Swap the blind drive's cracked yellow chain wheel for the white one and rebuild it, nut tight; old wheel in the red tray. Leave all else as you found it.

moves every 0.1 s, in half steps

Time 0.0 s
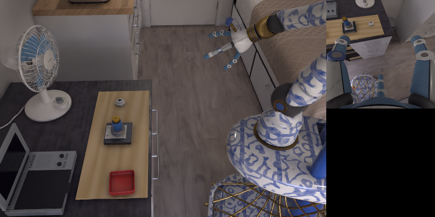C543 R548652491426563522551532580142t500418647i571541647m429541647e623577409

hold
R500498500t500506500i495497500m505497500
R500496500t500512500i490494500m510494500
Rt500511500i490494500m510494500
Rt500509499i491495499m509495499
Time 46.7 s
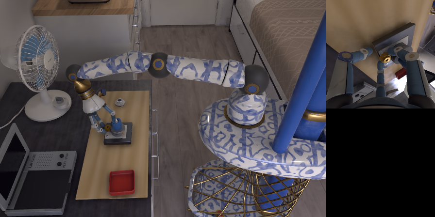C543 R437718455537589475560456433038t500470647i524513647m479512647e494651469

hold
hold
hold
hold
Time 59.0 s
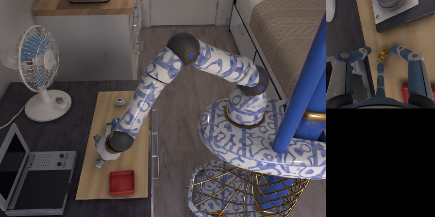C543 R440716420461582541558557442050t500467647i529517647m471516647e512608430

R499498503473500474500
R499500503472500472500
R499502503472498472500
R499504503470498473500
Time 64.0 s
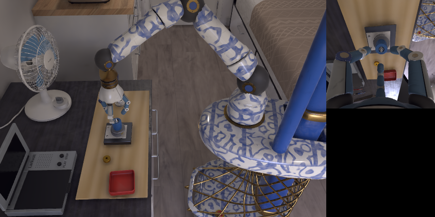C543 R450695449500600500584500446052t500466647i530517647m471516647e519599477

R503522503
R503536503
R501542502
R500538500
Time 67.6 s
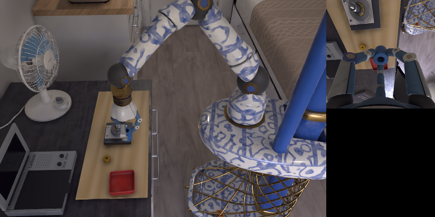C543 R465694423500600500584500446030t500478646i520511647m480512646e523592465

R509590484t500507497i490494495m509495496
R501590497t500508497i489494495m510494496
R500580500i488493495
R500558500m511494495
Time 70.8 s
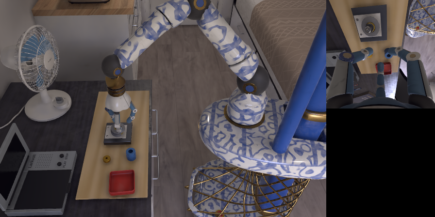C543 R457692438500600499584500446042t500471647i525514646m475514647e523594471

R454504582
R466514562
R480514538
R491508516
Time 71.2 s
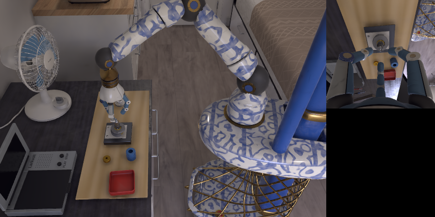C543 R451694450500600499584499446042t500471647i525514646m475514647e520598477

R499504503
hold
hold
hold
R500516500t500501500i499500500
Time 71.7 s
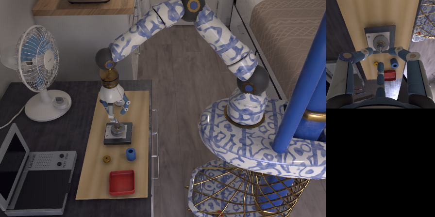C543 R451694450500600500584500446042t500471647i525514646m475514647e520598477

R500532500e488516507
R500548500e483522506
R500554500e481524505
R500552500
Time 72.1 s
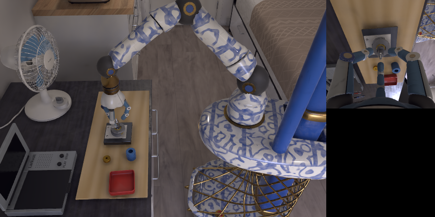C543 R451703450500600500584500446041t500472647i524514646m475514647e517602478

R501542502
R501524502
R500510500
hold
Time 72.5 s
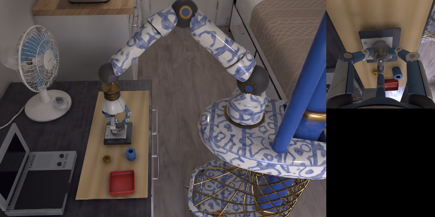C543 R451709450500600500584500446040t500472647i524514646m475514647e515605478

hold
hold
Rt500505500i497498500m505497500
hold
Rt500505500i497498500m505497500
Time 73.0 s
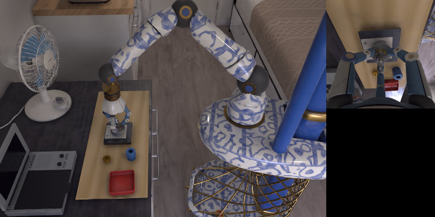C543 R451709450500600500584500446034t500476647i522513646m478513647e515605478

Rt500505500i497498500m505497500
Rt500505500i497498500m505497500
Rt500505500i496498500m505497500
Rt500505500i496498500m505497500
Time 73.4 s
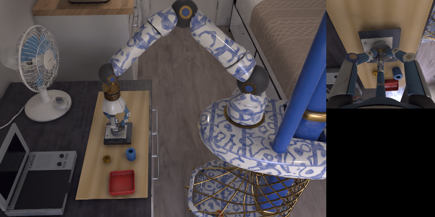C543 R451709450500600500584500446022t500482647i518511646m484509647e515605478

Rt500505500i496498500m501499499
Rt500500499i496498500
Rt500499499i499499500
Rt500505498i497497498m507496497
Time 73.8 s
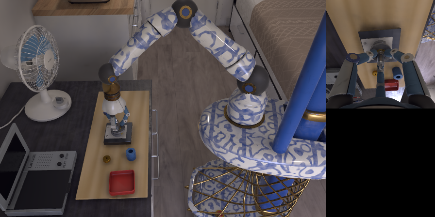C543 R451709450500600500584500446021t500482647i516509647m484509647e515605478

Rt500509497i494496496m511494496
R500492500
R500476500i493496497m509494496
R502460499
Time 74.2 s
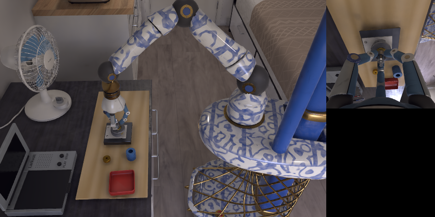C543 R451707450500600500584500446018t500484647i516509646m485509647e515604478

R502448499
R501444504
R497442510
R491448531i492496496
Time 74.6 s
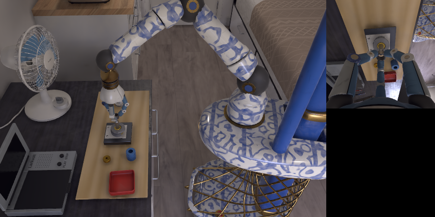C543 R450695451500600500584500446018t500484647i515509646m485509647e520599478

R478462566502500499500t500508497
R471482592t500507497i493497497
R469500604
R470524597
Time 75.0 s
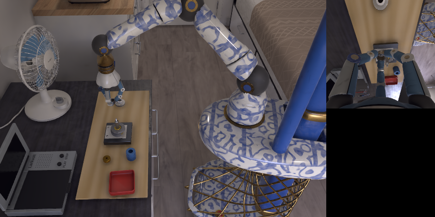C543 R445692470500600500584500446018t500484647i515509646m485509647e520602484

R475550580
R484574553
R492588524t500508497i492495496m510493495
R498588505t500509496i490494495m511492494
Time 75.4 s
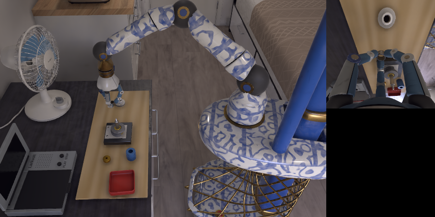C543 R442708479501600500584499446018t500484647i515509646m485509647e516611489

R500584500t500510496
R500568500
R500548500
R502526499
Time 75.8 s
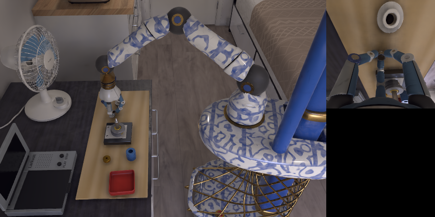C543 R442720479500600500584500446017t500485647i515509646m485509647e512617490

R500510500t500507497i493496497m508493496
R500502500
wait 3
Rt500503498i496498498m504497498
Rt500501500i499500500m501500500
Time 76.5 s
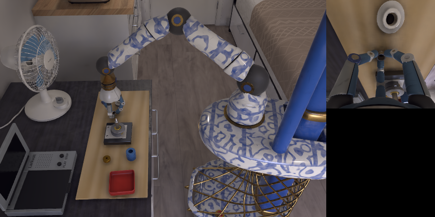C543 R442721479500600500584500446018t500484647i515509646m485509647e511618490

Rt500499500i501500500m499500500
Rt500499500i501501500m499501500
Rt500498500i502501500m498501500
Rt500497500i503502500m498501500
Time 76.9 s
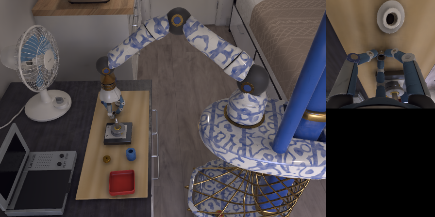C543 R442721479500600500584500446022t500483647i517510647m483510647e511618490

Rt500491500i507504500m493503500
Rt500487499i512506500m489506499
Rt500484499i515508500m486508499
Rt500483500i516509500m485509500
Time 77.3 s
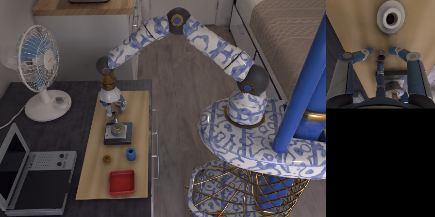C543 R442721479500600500584500446047t500469647i528516647m473515647e511618490

Rt500486500i512507500m488507500
Ri506504500
Ri502501500
Rm498501500
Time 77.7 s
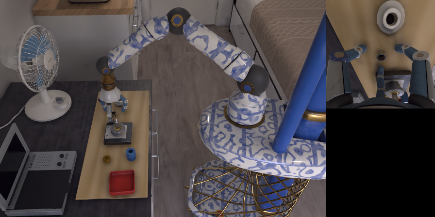C543 R442721479500600500584500446074t500455647i539522647m462522647e511618490

hold
R500498500
R500488500
R500472500
R502450499
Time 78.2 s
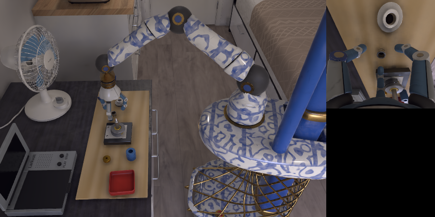C543 R442717479500600500584500446074t500455647i539522647m461522647e512616490

R501428497
R505412490
R507406478
R513414456
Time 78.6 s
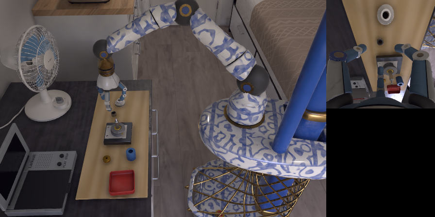C543 R443699476500600501584501446074t500455647i539522647m461522647e517608488

R519432433
R527456413
R531480401e509474469
R527500408e502484471
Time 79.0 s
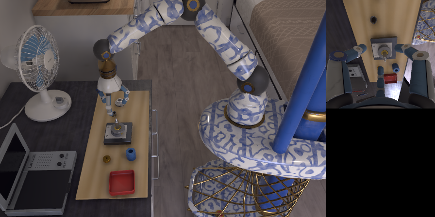C543 R448692458500600501584501446074t500455647i539522647m461522647e521600481

R521514430
R513514456
R506510481
hold
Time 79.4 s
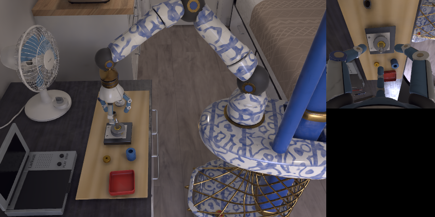C543 R451694450500600501584500446074t500455647i539522647m461522647e520599477

hold
hold
hold
R502512499
R502528499498500501500
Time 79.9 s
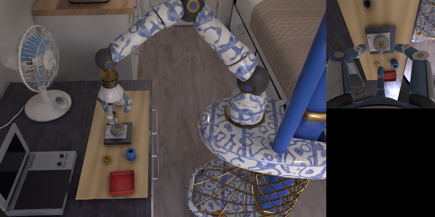C543 R451695450500600501584500446074t500455647i539522647m461522647e520599477

R502542499
R500550500
R500554500
R500552500
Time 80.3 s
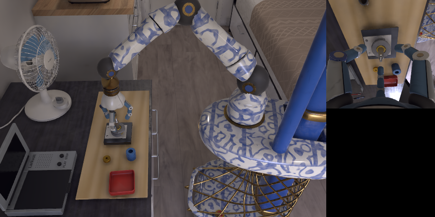C543 R451705450500600500584500446074t500455647i539522647m461522647e516603478

R502546499
R500534500
R500520500
R500508500
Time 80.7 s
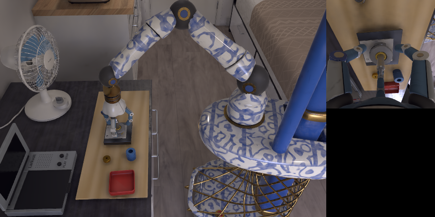C543 R451713450500600500584500446074t500455647i539522647m461522647e514606478

hold
hold
hold
Rt500505500i496497500m504497500
hold
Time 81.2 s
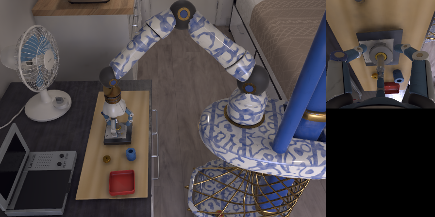C543 R451713450500600500584500446070t500458647i537521647m463521647e514606478

Rt500505500i495498500m505497500
Rt500505500i495498500m505498500
Rt500505500i495498500m505498500
Rt500505500i495497500m505497500
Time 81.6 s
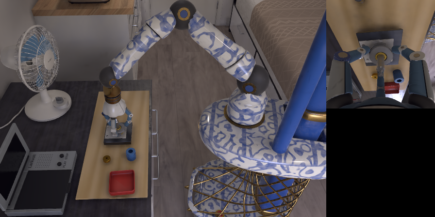C543 R451713450500600500584500446057t500464647i531519647m468518647e514606478

Rt500505500i495497500m505497500
Rt500505500i495497500m505497500
Rt500502499i498498499m503498499
Rt500505498i494496497m507496497
Rt500508497i489494496m511494496
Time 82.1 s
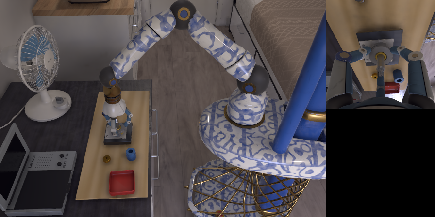C543 R451713450500600500584500446052t500466646i529517647m471517647e514606478

Rt500509497i488494496m512493496
R500492500
R500476500t500508498
R500460500
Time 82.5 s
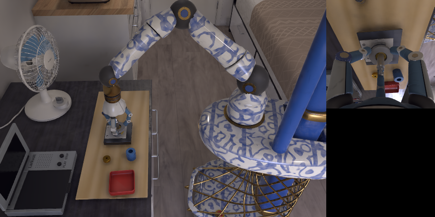C543 R451712450500600500584500446050t500467646i529516646m471517646e514605478

R500450500
R501446502
R500444500
R505446513
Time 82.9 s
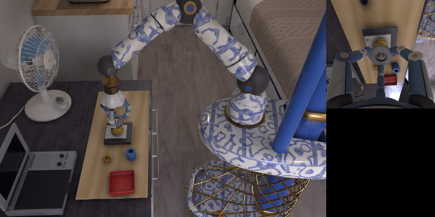C543 R451700450500600500584500446050t500467646i529516646m471517646e518600478

R513450536
R524462564
R535478587
R538496599
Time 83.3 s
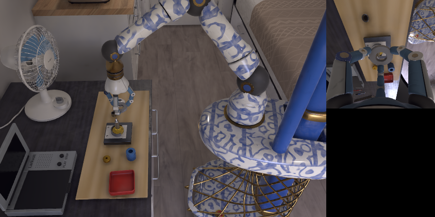C543 R455692462500600500584500446050t500467646i529516646m471517646e527595482

R538508601
R534530590
R529554570502500499500
R518574547
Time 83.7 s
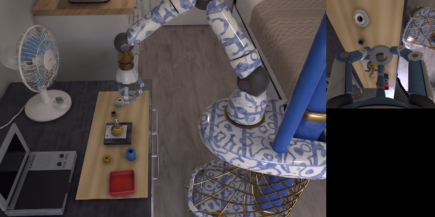C543 R463698480500600499584500446050t500467646i529516646m471517646e532595490

R509586522i488496497m511493496
R502588506
R499582498
R500564500
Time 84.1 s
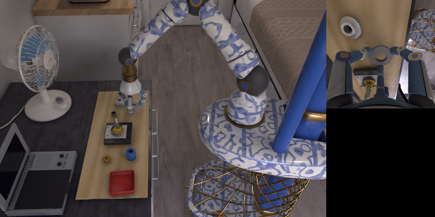C543 R464716483500600500584500446050t500467646i528517646m471516646e526602494

R500544500
R500526500
hold
R500504500
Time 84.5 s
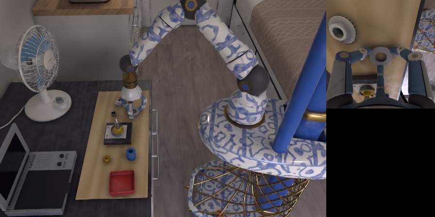C543 R464722483500600500584500446050t500467646i528517646m471516646e523605494

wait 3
Rt500504499i495497499m506497499
Rt500501500i499500500m501500500
Rt500499500i501500500m499500500
Rt500499500i502501500m498501500
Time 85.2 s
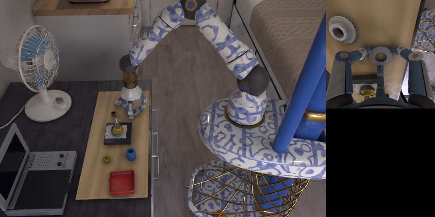C543 R464722483500600500584500446053t500465646i528517646m470517646e523605494

Rt500498500i502501500m498501500
Rt500497500i503502501m497502501
Rt500495500i505503501m495503501
Ri506503501
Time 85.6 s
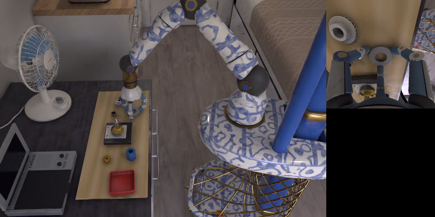C543 R464722483500600500584500446057t500461646i530518646m468518646e523605494

Rt500498500i506504501m494503501
Ri506503501m494503501
Rt500501500i506503501
Rm495503501
R502494499i505503501
R502480499
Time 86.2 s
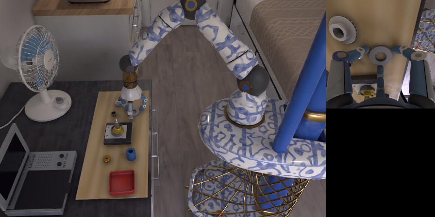C543 R464722483500600500584500446064t500461646i535521646m464520647e524605494

R499456498i502501501m499500500
R499434498t500499500i499499500m502499500
R498418494i498498500m503499500
R494412485
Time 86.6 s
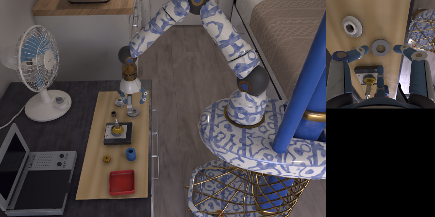C543 R463710482500600500584500446066t500461646i536521647m464520647e529599493

R489416470
R482424453
R475442435
R467464418
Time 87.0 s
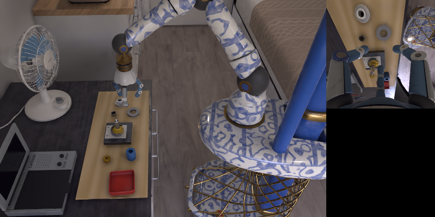C543 R460694473500600500584500446064t500460646i535520647m465520647e531593487

R463484409
R462496405
R469506418e460524473
R477514440
